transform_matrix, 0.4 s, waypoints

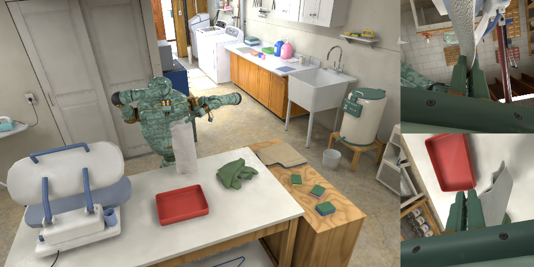R 436 -13 423, 38 -11 -92, -92 0 -38, 4. L 431 108 427, 15 -91 -38, 93 0 37, 5. Base. Camera 1820 -99 1162, -84 17 -51, 25 97 -8
right matrix: -0.042 -0.925 0.379 0.436 -0.994 -0.001 -0.111 -0.013 0.103 -0.381 -0.919 0.423; gripper: 0.004
left matrix: 0.336 0.930 0.149 0.431 0.405 0.000 -0.914 0.108 -0.850 0.367 -0.377 0.427; gripper: 0.005
base: 0.000 0.000 0.000

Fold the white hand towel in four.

right matrix: -0.038 -0.925 0.379 0.436 -0.994 -0.003 -0.106 -0.013 0.099 -0.381 -0.919 0.423; gripper: 0.000
left matrix: 0.331 0.931 0.153 0.431 0.410 0.004 -0.912 0.108 -0.850 0.364 -0.381 0.427; gripper: 0.004
base: -0.009 0.000 0.000
